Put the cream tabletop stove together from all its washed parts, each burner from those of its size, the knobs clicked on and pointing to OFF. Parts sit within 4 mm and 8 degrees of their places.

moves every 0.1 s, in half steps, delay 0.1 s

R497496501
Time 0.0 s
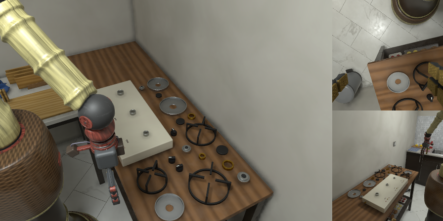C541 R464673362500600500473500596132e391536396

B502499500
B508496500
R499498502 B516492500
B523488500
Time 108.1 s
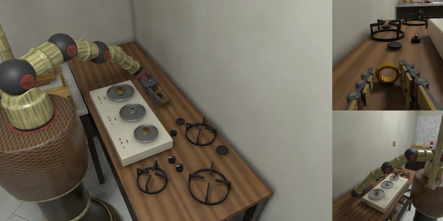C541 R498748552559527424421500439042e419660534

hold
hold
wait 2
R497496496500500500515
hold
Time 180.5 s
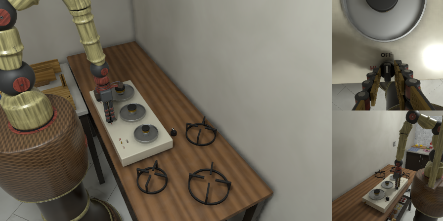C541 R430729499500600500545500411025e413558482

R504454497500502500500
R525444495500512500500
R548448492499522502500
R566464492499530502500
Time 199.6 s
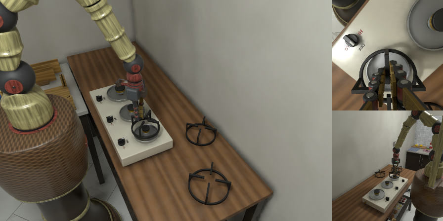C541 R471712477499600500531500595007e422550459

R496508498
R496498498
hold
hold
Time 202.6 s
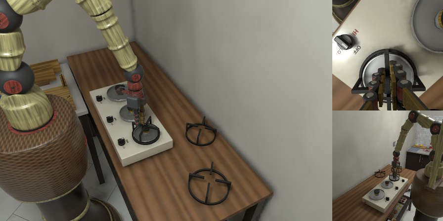C541 R470720476500600500532500595007e429556462

hold
hold
hold
R497498496500498500513
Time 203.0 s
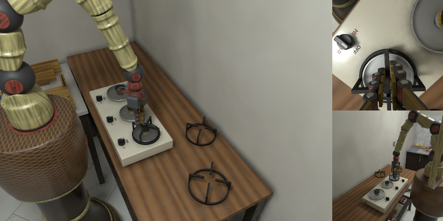C541 R470720476500600500532500595007e429556462

hold
hold
hold
hold
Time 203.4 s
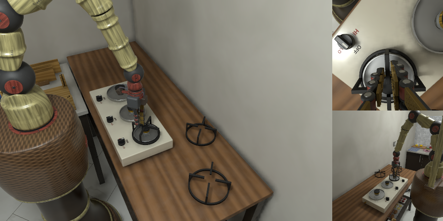C541 R470720476500600500531500595015e429556462

hold
R498486499
R499468497
R509456500
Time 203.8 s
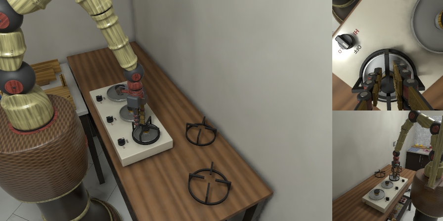C541 R471719477500600500531500595021e428555462

R528456504
R556468510
R584488518
R601504523
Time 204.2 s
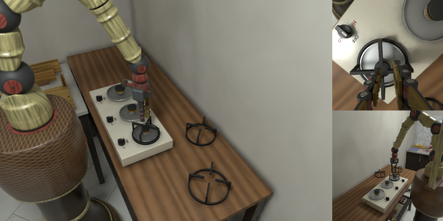C541 R479711478500600500531500595020e426552460

R604514522
R602516521
R598520521
R598522521
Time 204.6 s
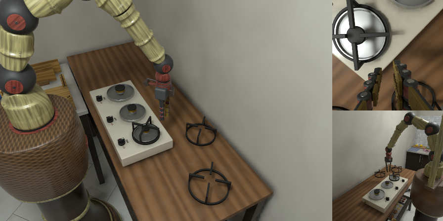C541 R502715484499600500531501595020e439561464

R596526520
R598528521
R598534521
R590538519
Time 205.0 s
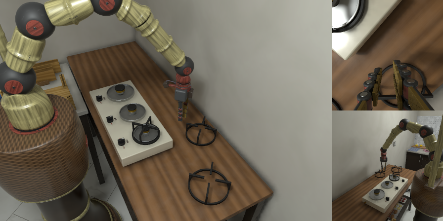C541 R524722489498600500531501595021e452574467

R574542515
R549544510
R523544503
R504538500
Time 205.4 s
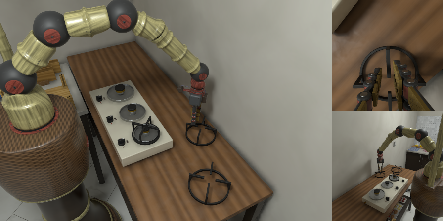C541 R538732492498600500531501595021e463590469

R498528499
R496518498
hold
hold
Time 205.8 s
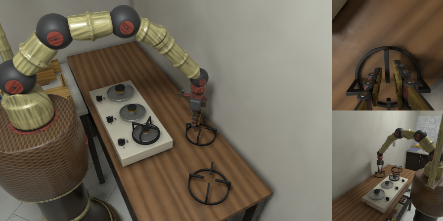C541 R538738492499600500531500595020e465595470

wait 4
R496496498
hold
hold
hold
R497496496501502498479
hold
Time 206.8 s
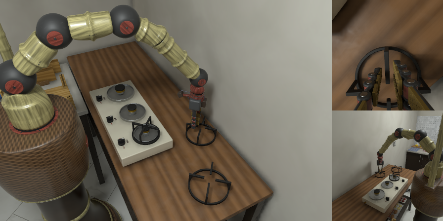C541 R538738492500600500531500595021e465595470

R499496497500500500500
hold
hold
hold
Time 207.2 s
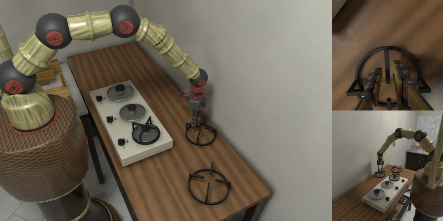C541 R538738492500600500531500595017e465595470

hold
hold
hold
hold
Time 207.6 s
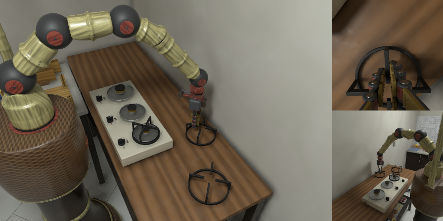C541 R538738492500600500531500595008e465595470

R496486498
R496468498
R496440498
R491412500
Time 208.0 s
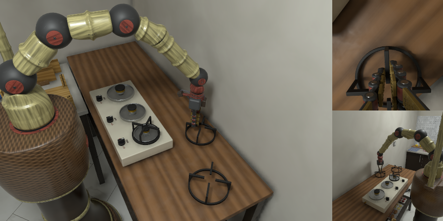C541 R538736492499600500531500595007e464593470

R476398503
R460398508
R443410513
R430422517
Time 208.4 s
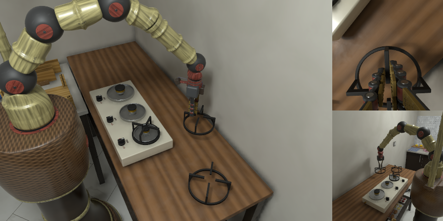C541 R533717493500600500531500595007e456578469

R416436521
R408450523
R402464522
R399472523
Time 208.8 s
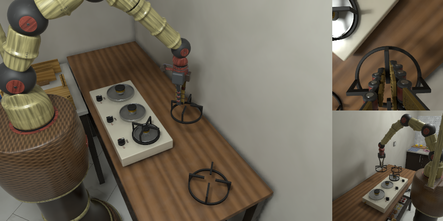C541 R516703498501600500531500595007e442563469

R398480525
R398484525
R396490524
R396490524
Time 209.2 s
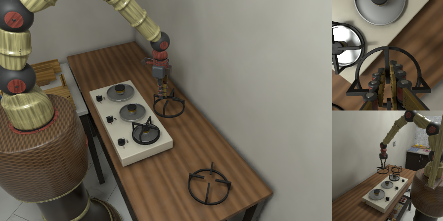C541 R495700504500600500531500595007e429554471

R395490526
R397492526
R396498524
R397504522
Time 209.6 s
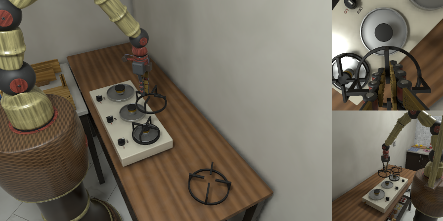C541 R472699510500600500531500595007e416548473

R406514522
R420526518
R446538512
R475550505
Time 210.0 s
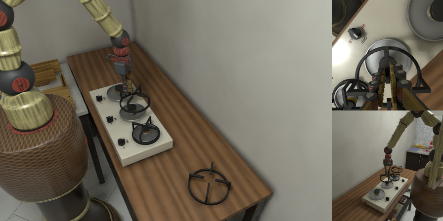C541 R452702515500600500531500595007e408546476

R492550498
R497536496
R499518497
hold
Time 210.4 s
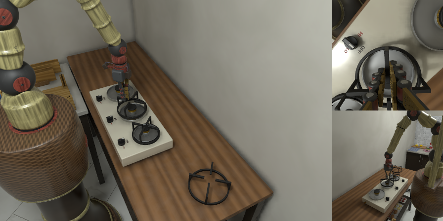C541 R449713516499600500531500595007e412552481

hold
hold
hold
R499496497
